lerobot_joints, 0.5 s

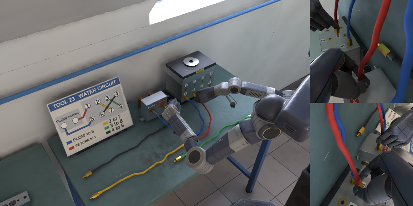R joints 12 37 -56 77 25 -41 -67, 615 45 85, 81 -8 -58, 1 99 -12, 3, tips 15 35 124, 15 61 125, 7 46 62, -10 43 55, -22 42 51. L joints 57 52 -80 70 92 -39 -122, 645 244 74, 81 6 -58, 1 99 11, 0, tips 20 -42 123, 17 -51 124, 6 -45 64, -10 -42 57, -22 -42 52. Torso joints 656. Base. Camera -323 1006 1220, 61 -43 -67, -58 -82 0
{"right_j1.pos": 11.9, "right_j2.pos": 36.9, "right_j3.pos": -56.3, "right_j4.pos": 77.3, "right_j5.pos": 25.3, "right_j6.pos": -40.8, "right_j7.pos": -67.0, "right_grip.pos": 3, "right_thumb_x.pos": 15.4, "right_thumb_y.pos": 35.2, "right_thumb_z.pos": 124.2, "right_index_x.pos": 15.4, "right_index_y.pos": 61.4, "right_index_z.pos": 125.3, "right_middle_x.pos": 6.7, "right_middle_y.pos": 45.6, "right_middle_z.pos": 62.0, "right_ring_x.pos": -10.0, "right_ring_y.pos": 43.3, "right_ring_z.pos": 55.4, "right_little_x.pos": -22.3, "right_little_y.pos": 41.6, "right_little_z.pos": 50.8, "left_j1.pos": 56.6, "left_j2.pos": 52.3, "left_j3.pos": -79.6, "left_j4.pos": 70.4, "left_j5.pos": 91.6, "left_j6.pos": -38.8, "left_j7.pos": -122.1, "left_grip.pos": 0, "left_thumb_x.pos": 20.3, "left_thumb_y.pos": -42.3, "left_thumb_z.pos": 122.6, "left_index_x.pos": 17.4, "left_index_y.pos": -51.5, "left_index_z.pos": 124.1, "left_middle_x.pos": 6.5, "left_middle_y.pos": -44.9, "left_middle_z.pos": 64.4, "left_ring_x.pos": -10.1, "left_ring_y.pos": -42.4, "left_ring_z.pos": 57.0, "left_little_x.pos": -21.7, "left_little_y.pos": -41.8, "left_little_z.pos": 51.7, "t1.pos": 656.4, "forward.pos": 0.0, "left.pos": 0.0, "turn_left.pos": 0.0}

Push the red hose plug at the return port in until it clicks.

{"right_j1.pos": 11.8, "right_j2.pos": 36.9, "right_j3.pos": -56.2, "right_j4.pos": 77.2, "right_j5.pos": 25.2, "right_j6.pos": -40.9, "right_j7.pos": -66.9, "right_grip.pos": 0, "right_thumb_x.pos": 16.7, "right_thumb_y.pos": 50.2, "right_thumb_z.pos": 119.1, "right_index_x.pos": 18.5, "right_index_y.pos": 45.8, "right_index_z.pos": 120.0, "right_middle_x.pos": 6.7, "right_middle_y.pos": 45.7, "right_middle_z.pos": 62.0, "right_ring_x.pos": -10.2, "right_ring_y.pos": 43.6, "right_ring_z.pos": 56.1, "right_little_x.pos": -22.0, "right_little_y.pos": 41.5, "right_little_z.pos": 51.0, "left_j1.pos": 56.6, "left_j2.pos": 52.3, "left_j3.pos": -79.7, "left_j4.pos": 70.4, "left_j5.pos": 91.5, "left_j6.pos": -38.7, "left_j7.pos": -121.9, "left_grip.pos": 15, "left_thumb_x.pos": 15.3, "left_thumb_y.pos": -27.3, "left_thumb_z.pos": 124.6, "left_index_x.pos": 14.7, "left_index_y.pos": -67.6, "left_index_z.pos": 125.1, "left_middle_x.pos": 6.5, "left_middle_y.pos": -43.8, "left_middle_z.pos": 74.7, "left_ring_x.pos": -10.0, "left_ring_y.pos": -40.1, "left_ring_z.pos": 63.4, "left_little_x.pos": -20.7, "left_little_y.pos": -39.8, "left_little_z.pos": 58.7, "t1.pos": 656.5, "forward.pos": -0.1, "left.pos": 0.0, "turn_left.pos": 0.0}
